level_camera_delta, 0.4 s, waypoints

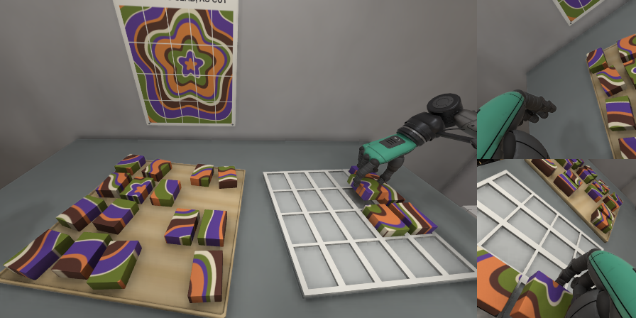R 367 313 364, 0 100 0, -100 0 -9, 33, tips 15 14 124, 15 79 125, 6 45 63, -10 43 56, -22 42 51. L -440 163 191, 0 100 0, 18 0 -98, 96, tips 15 12 123, 21 -106 124, 4 -106 125, -13 -107 122, -28 -104 102. Base. Head -10 23. Camera 389, 2 56 83, 100 -3 0

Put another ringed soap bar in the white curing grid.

R500528500500501500485t501515498i501486498m500499501r500500500l501499501 L500500500500501500500 B500500500 E498499
